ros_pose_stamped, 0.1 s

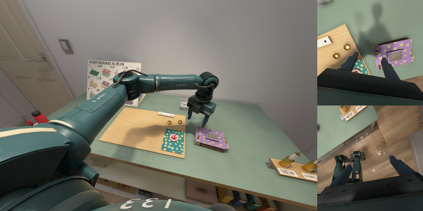R 304 -372 251, 0 0 -100, 0 -100 0, 110. L 534 64 79, -1 0 -100, -30 -95 1, 68. Base. Head 29 36. Camera 106 43 453, 71 39 -59, 49 -87 0
right_pose: {position: {x: 0.3037, y: -0.3725, z: 0.2515}, orientation: {x: -1.000, y: 0.000, z: 0.000, w: 0.000}}
right_gripper: {position: 0.1100}
left_pose: {position: {x: 0.5335, y: 0.0639, z: 0.0790}, orientation: {x: 0.989, y: -0.151, z: -0.002, w: 0.002}}
left_gripper: {position: 0.0677}
base: {forward: 0.0000, left: 0.0000, turn_left: 0.000}
head: {pan: 0.507, tilt: 0.629}

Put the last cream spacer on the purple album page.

right_pose: {position: {x: 0.3036, y: -0.3725, z: 0.2515}, orientation: {x: -1.000, y: 0.000, z: 0.000, w: 0.000}}
left_pose: {position: {x: 0.5455, y: 0.1185, z: 0.0740}, orientation: {x: 0.953, y: -0.304, z: -0.003, w: 0.002}}
base: {forward: -0.0002, left: 0.0001, turn_left: 0.000}
